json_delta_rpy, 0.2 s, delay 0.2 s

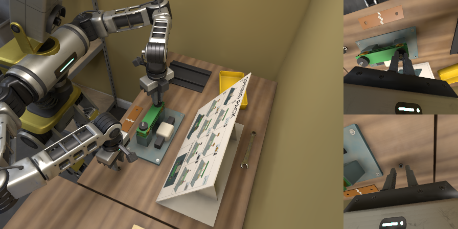R 382 -185 43, 0 0 -100, -8 -100 0, 26. L 422 62 125, 0 0 -100, 47 88 0, 12. Base. Camera 686 -518 823, -21 59 -78, 93 36 2

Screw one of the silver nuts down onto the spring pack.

{"left": {"position": {"x": 0.0, "y": 0.1, "z": -0.3}, "rotation": {"roll": 0.0, "pitch": 0.0, "yaw": -0.6}, "grip": 0.00}}
